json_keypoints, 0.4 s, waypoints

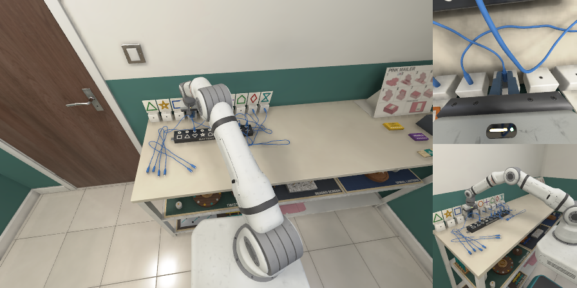R 791 224 46, 27 1 -96, -4 100 0, 10. Base. Camera 1 143 687, 64 -6 -76, -9 -100 0
{"arm": {"points": [759.3, 222.7, 162.0, 791.8, 209.2, 46.3, 790.7, 239.4, 46.4]}, "base": [0.0, 0.0, 0.000]}

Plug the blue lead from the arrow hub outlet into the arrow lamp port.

{"arm": {"points": [758.6, 222.2, 162.9, 790.7, 201.0, 47.0, 789.0, 246.2, 47.1]}, "base": [0.3, 0.0, 0.000]}
